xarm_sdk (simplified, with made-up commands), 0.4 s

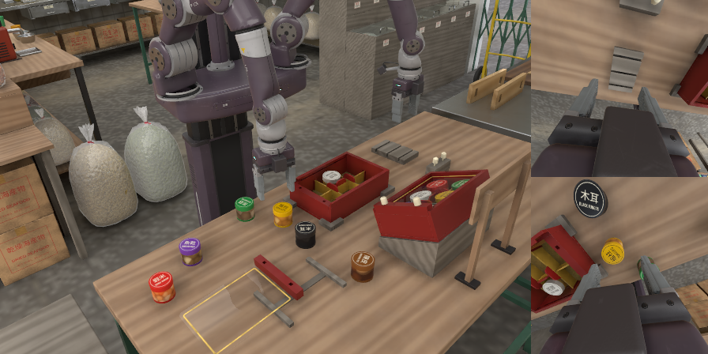R 389 -90 109, -1 1 -100, -16 -99 -1, 74. L 316 446 143, 1 0 -100, 14 -99 0, 74. Base. Camera 1206 -576 731, -74 42 -52, 52 85 -7
right.set_servo_cartesian([388.7, -90.5, 108.6, -179.6, 0.4, -9.2])
right.set_gripper_position(668)
left.set_servo_cartesian([316.2, 446.0, 142.7, 179.7, -0.3, 8.2])
left.set_gripper_position(670)
base.move(0.0, 0.0, 0.0)

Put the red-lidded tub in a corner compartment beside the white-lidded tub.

right.set_servo_cartesian([409.2, -206.6, 108.4, -180.0, 0.1, -18.0])
left.set_servo_cartesian([316.4, 445.9, 143.0, 179.9, -0.3, 8.2])
